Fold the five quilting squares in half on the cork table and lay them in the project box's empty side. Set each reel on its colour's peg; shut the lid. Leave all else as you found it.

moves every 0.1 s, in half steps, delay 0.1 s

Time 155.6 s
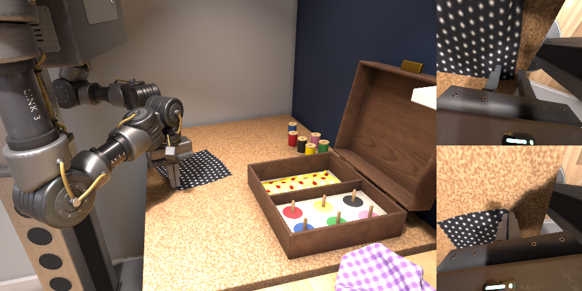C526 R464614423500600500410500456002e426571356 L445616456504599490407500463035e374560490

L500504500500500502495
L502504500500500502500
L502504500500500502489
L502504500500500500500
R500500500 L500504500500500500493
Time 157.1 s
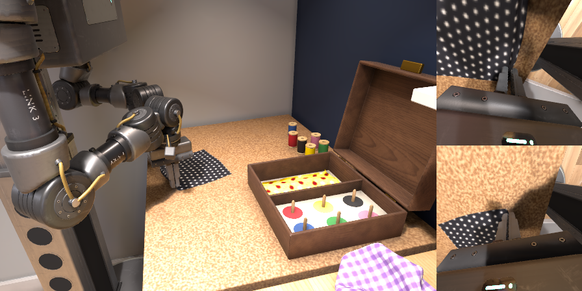C526 R464614422500600500410500456002e426571356 L447616456504600491407500463008e375561487

hold
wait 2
Le504502524
Le506502536
R502498500 L504502502
R502496502 L504496502
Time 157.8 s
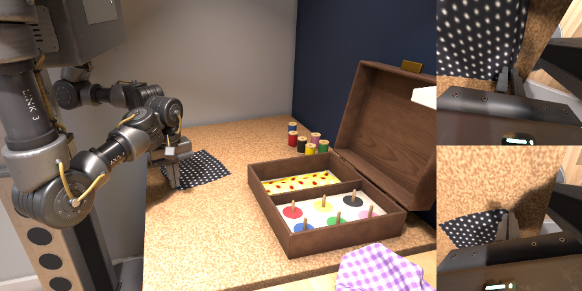C526 R464614422500600500410500456002e426571356 L447616456503600491407500463008e376561491

R504490502502500498500 L508486504
R508484504502500496500 L508474504500500498500
R512476505502500496500 L512464505
R517472509500500494500 L515460509500500498500
R525466514497500492500 L523458511494498496500
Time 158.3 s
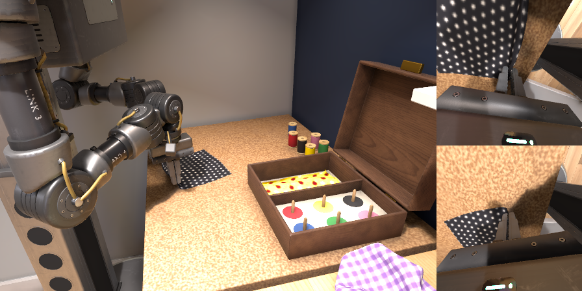C526 R466610423502600501410502456002e429571356 L449611457504599491407501463008e374560484

R533466516491500487500 L529462514490496493500
R539468519489500489500 L531470516488496493500e496490442
R541476521491500491500 L535476518490498493500e510500465
R543484525494500496500 L539484523494498496500e524512496
R543492525 L543492523e537522514
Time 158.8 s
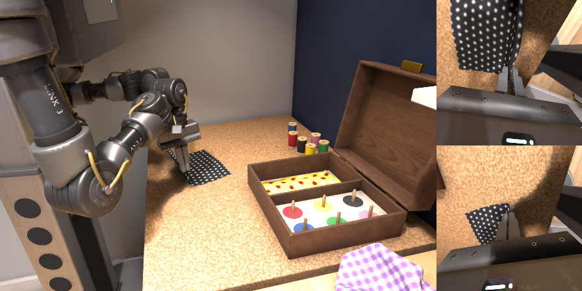C526 R474603427510599495411507456002e441570362 L456603461509598483408502461008e375559472

R539496521 L541496523e541524517
R533498516 L533498518e536518506
R523498512 L523498512e524512498
R513498509 L514500507e516506497
R506500504 L508500505e508504501
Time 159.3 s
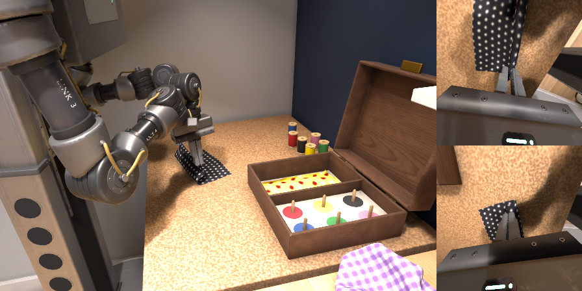C526 R482602432511599494411507456002e444569368 L464602465509598482408502461008e383563473

hold
hold
hold
hold
Le500504528
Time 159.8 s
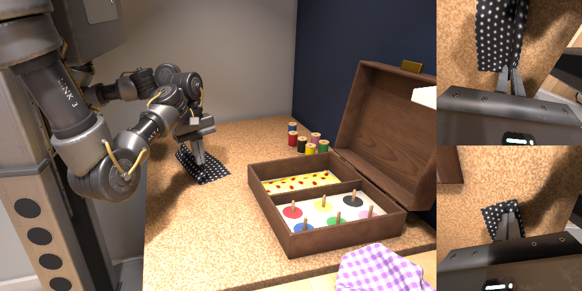C526 R482602432511599494411507456002e444569368 L465602465510598483408502460008e383563473

Le502510560
Le509512583
Le515512585
Le519508581
R502500500500500498500 Le520506561
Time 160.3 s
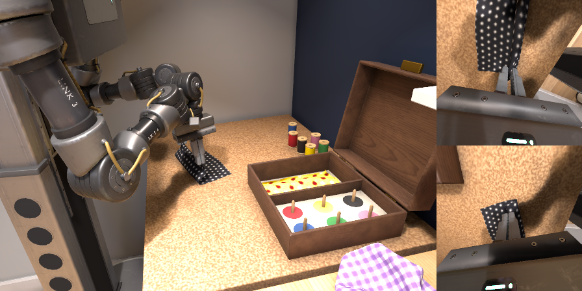C526 R482602432511599494411507456002e444569368 L465602466510598483408502460008e385565487

R506500502498500496500 L502500500496500502500e514504525
R512502505498500494500 L510502503494500500500e509504489
R517504509497500492500 L518504507494498498500e504502468
R527506514497502488500 L523506512494498496500e503502456
R535510518495502484500 L531510516492498494500e508502442
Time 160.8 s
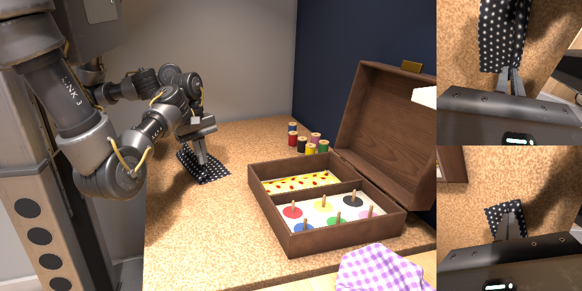C526 R486603434517598492411511456002e449568368 L468603467511597479409501460008e388566489

R539516521495502484500 L535516518493498492500e516504437
R541522521497500490500 L537522520494498494500e526506442
R539526521498500496500 L535528518e533506454
R535530518 L535532518e536506462
R529530516500500502500 L529532516500500500500e534504470
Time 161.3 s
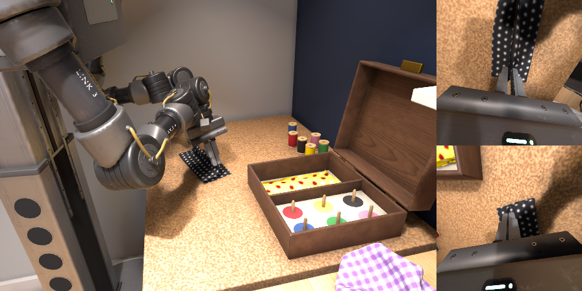C526 R494608438524596489412517456002e456566371 L475608471515596475409503459008e393567477

R521530511498500502500 L523530513e529504480
R516524507498500504500 L515524509e523504489
R510516505 L510516507e516504499
R506508504500500502513 L506510504500500500507e510502505
R504504502 L504504502e508502504
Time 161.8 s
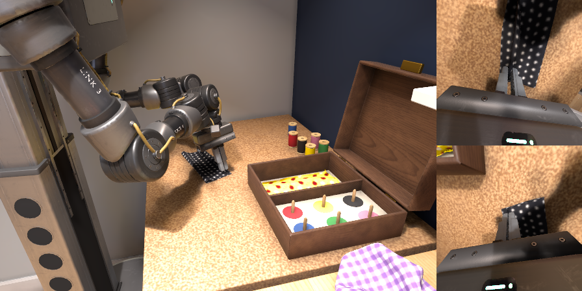C526 R498613440522597488411514456002e458565375 L480614473515596474409503459008e399568472

R506502502500500498521 L506502504500500500515e506502502
R510500505 L510500505e508502503
R514498507502500496505 L514498507502500500505e512502503
R515496509504500494500 L515496509e514502505
R517494509505500490500 L517494511500500498500e514504507
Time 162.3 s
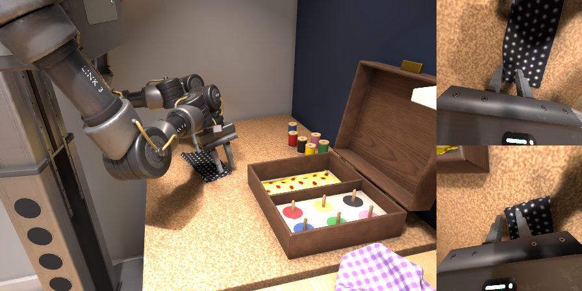C526 R501614442524596489412517456028e459564376 L482614475515596475409503459028e402569473

R517492509505500490500 L517490509e515504511
R515486509505500490504 L518484507500500498504
R512478507504500494500 L514478507
R506470502502500496500 L504472502
R496466498 L494468498
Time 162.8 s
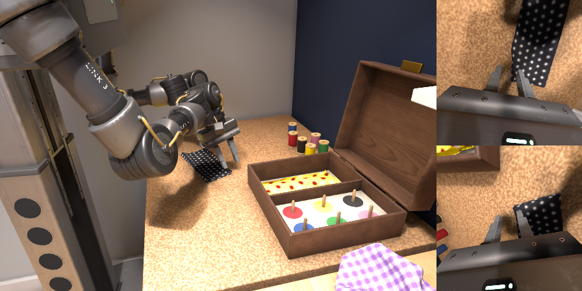C526 R504610444530595492413523457032e462563375 L486610476516596475409504459032e405570477

R488470493 L486470493
R484482493500500502500 L485480491
R481490491500500506500 L481490489502500502500
R473494484497498512500 L473494482
R461494479497498518500 L461494479504498504500
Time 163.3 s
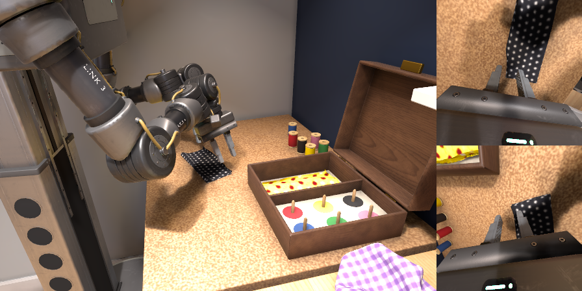C526 R500605441527596492412521456032e460564374 L481605474515596476409504459032e401570485

R448496473499498522500 L448494473506500506500
R440498468499500522500 L440498472507500508500
R438506466499500522500 L438506474507500508500
R444512468501500518500 L443512478507498508500
R454516471501500514500 L451514483508498506500
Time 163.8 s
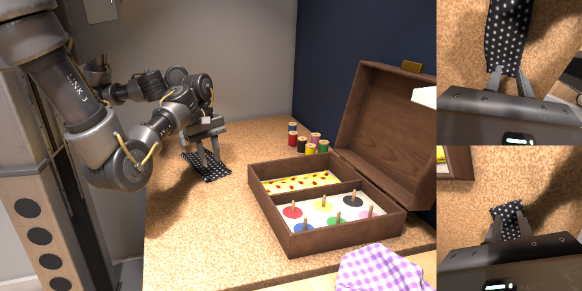C526 R488605435511599491411506455032e450568372 L469605469510598482409501458032e393568495

R463514478501500510500 L463512488506498504500
R475512484501500508500 L472510492504498504500
R487508491 L486508495
R494504496 L494504498
hold
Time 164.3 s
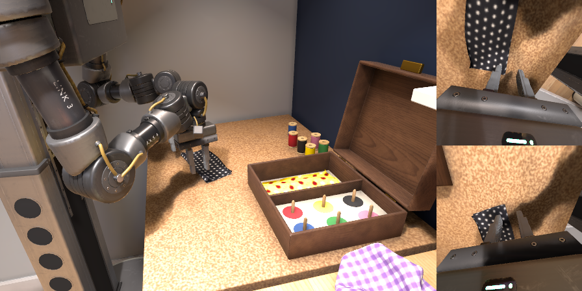C526 R481608431504600492411500455032e441570369 L462608466507599486410500457032e389565502

hold
R502500502 L502502502
R506504502 L506504504500502500500
R512508503500498500500 L510508505
R518514503 L514514507500504500500
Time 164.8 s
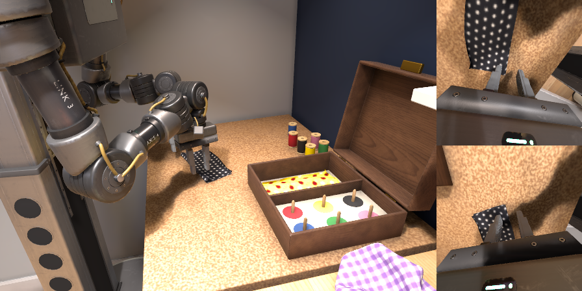C526 R482609431504600492411500455032e442570369 L463609467507599486409500458032e389566501

R518522505500498500500 L515522509500504500500
R516528505500498500500 L513528509500504500500
R510530503 L510530505
R504528500 L504528502
R500520500 L500520500
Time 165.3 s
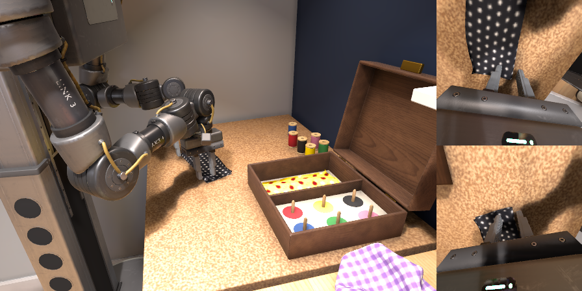C526 R486615432504600492411500454032e443569371 L466615468506599485408500460032e389566493

R498514500 L500512500
L500506500
R500504500500500500495 L500504500500500500494
R502504500 L502504500
R504504500500500502494 L504504502500500500489
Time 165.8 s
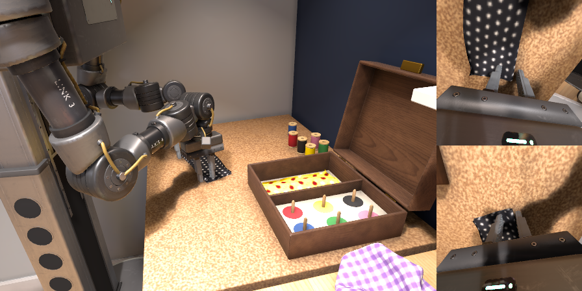C526 R486616432505600493411501454027e443569370 L466616468507599486409500460030e388566492

R506504502 L504504502
R506504502498500502493 L504504502500500502493
R506504502 L506504502
R506504502498500500495 L506504502500500502494
R508504503 L508504504
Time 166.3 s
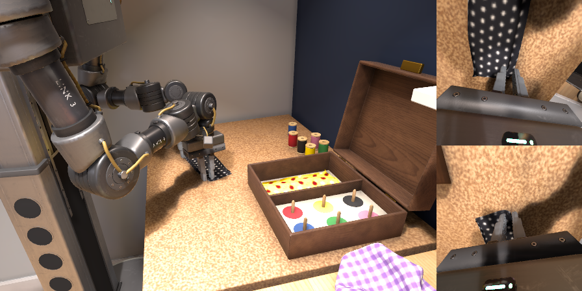C526 R487616433504600492411500454009e443569372 L467616469506599486408500460009e390567492

R508504503500500500495 L508504504500500500495
R510504503 L510506505
R510504503 L510506505
hold
R508504503 L508506505
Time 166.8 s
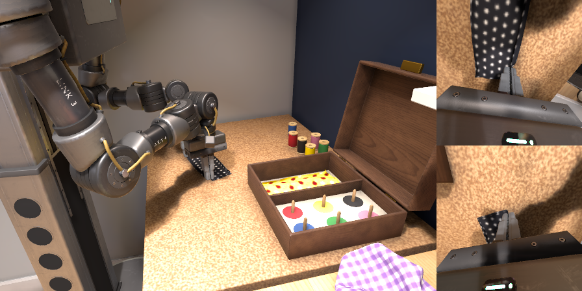C526 R488616433504600492411500454002e444569372 L468616469506599485408500460002e390567491

hold
hold
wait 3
Re515498491
hold
Re525496490
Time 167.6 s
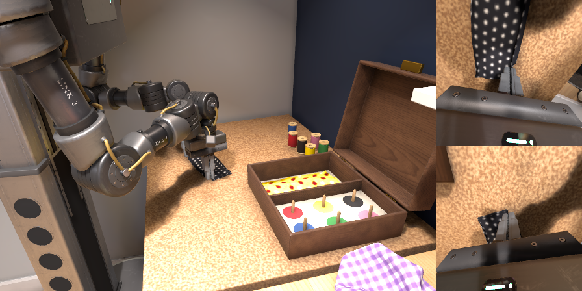C526 R488616434504600492411500454002e445569372 L468616469506599485408500460002e391567491

hold
R504500500500500498500 L506500504500498498500
R506492500500498494500 L508492505498498496500
R510476499503498490500 L510478503495496492500e493498490
R512460499505498486500 L512460501493496488500e491496481
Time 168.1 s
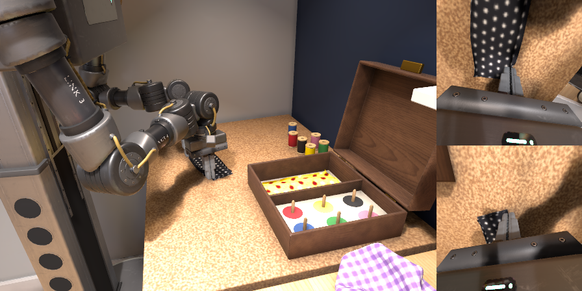C526 R489615434506600493412502453002e449568370 L469615470508598484409501459002e390567490

R518446499507500482500 L518446499491496483500e492496475
R526436498507500480500e546488469 L524436498489496481500e496498470
R534434494509496483500e546488471 L531434492489494479500
R543436491509494485500e540488474 L535436486491492479500
R547440487507490486500 L537440478493490480500
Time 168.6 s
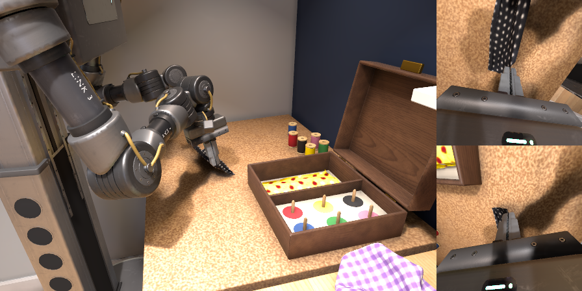C526 R495601433520598499414517452002e458566363 L474601469523595477411510455002e389567485

R551442483507488488500 L538442474495486482500
R555448481504486492500 L540446472495484484500
R559452482502484494500 L542450473493482488500
R563456486500482496500 L542454471491482491500
R565458490500480498500 L542458471490480493500
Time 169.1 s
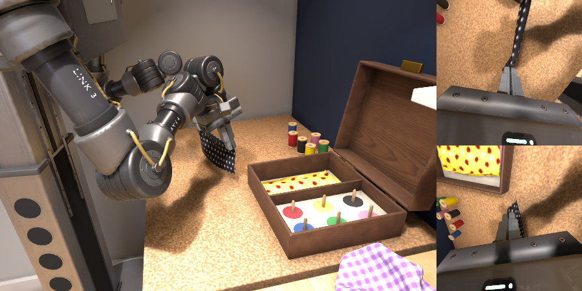C526 R508588429527596506421526444002e462565362 L484588463538590476420519443002e394568489

R567460492500478498500 L540460468490478493500
R568462494500474496500 L540460466490476495500
R570466496498472496500 L540464464490474495500
R572470497498470496500 L540468462490470497500
R572476497498468498500 L543476461490468497500
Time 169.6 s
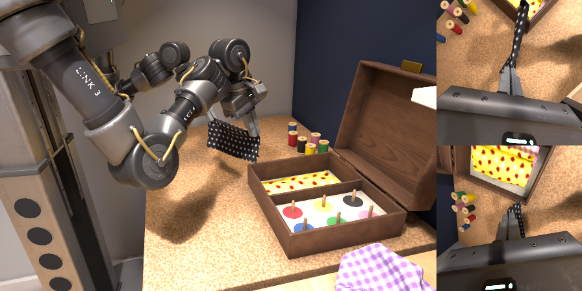C526 R522579427527596511433527431002e464563369 L493579456545586478432518429002e404570490

R572480499498466496500 L543482457490466499500
R570488498496466496500 L541490457490466503500
R566494498496466498500 L541494457488466505500
R560498498494468500500e532476530 L539496456486466507500
R556496500492470497500e539474523 L537498456486468507500
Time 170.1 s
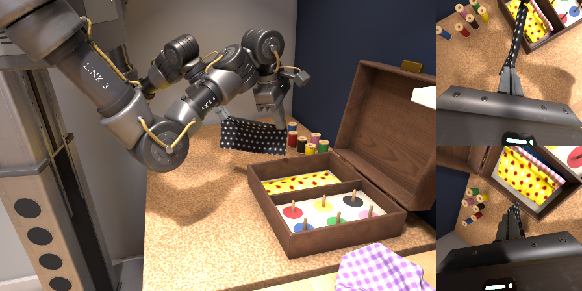C526 R539576427525595517455527415002e468559380 L503576446550585485453512412002e423571491

R550498501490470497500e539474517 L535498458483470509500
R546498501490472499500 L533498460481470509500
R542498501490472499500 L532498462478470507500
R540498501490474497500 L530500462478472507500
R538500500490472497500 L530500462478474507500
